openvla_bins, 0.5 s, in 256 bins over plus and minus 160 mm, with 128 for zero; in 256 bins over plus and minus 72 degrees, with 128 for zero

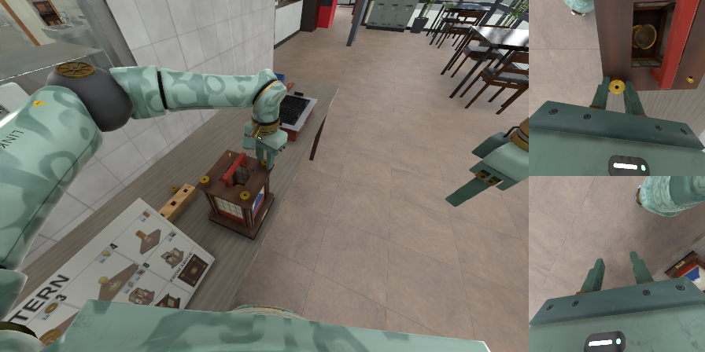R 390 35 343, 1 64 77, -90 34 -27, 46. L 2 -43 539, 0 65 76, -77 -48 41, 26. Base. Camera 1416, 0 -64 -77

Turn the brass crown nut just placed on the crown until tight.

128 128 128 128 128 128 106 128 128 128 128 193 204 40 128 128 128
